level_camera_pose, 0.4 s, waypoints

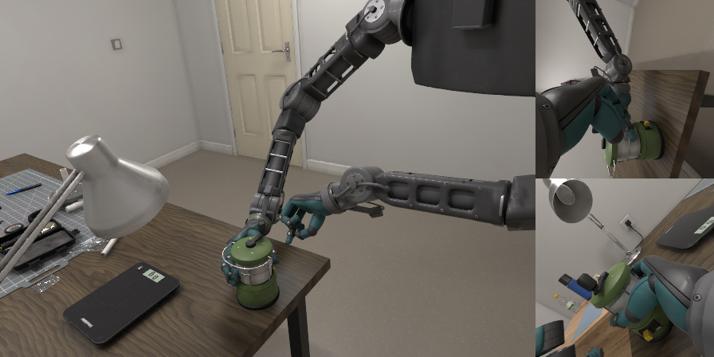R -80 505 653, 37 17 -91, -93 0 -38, 74, tips 15 2 124, 21 92 125, 4 90 125, -13 97 121. L 0 477 704, -61 76 -23, 42 7 -90, 0, tips 21 -44 81, 17 -47 124, 6 -44 74, -10 -40 66. Base. Camera 589, -4 42 91, 99 10 0
R480626413537517409407500462074t500500500i500500500m500500500r500500500 L500619426439576477542507410000t500500500i500500500m500500500r500500500 B500500500

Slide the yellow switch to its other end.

R480626413537517409407500462059t501539495i499478500m499489499r500492501 L500629429425559469532490406000t500499500i500499500r500500501
